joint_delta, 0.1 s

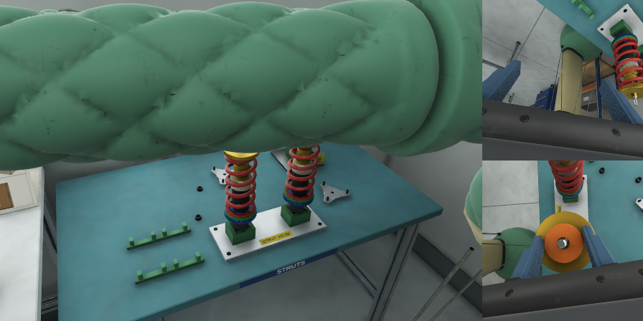R joints 81 22 -97 115 -95 54 -13, 560 194 322, -14 49 -86, 97 26 -1, 54. L joints 105 86 -114 102 110 -102 46, 546 640 385, -44 -25 -86, 50 -87 0, 110. Torso joints 815. Camera -136 605 744, 79 -27 -55, -31 -95 2

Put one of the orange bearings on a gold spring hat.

R500500500499501500499523
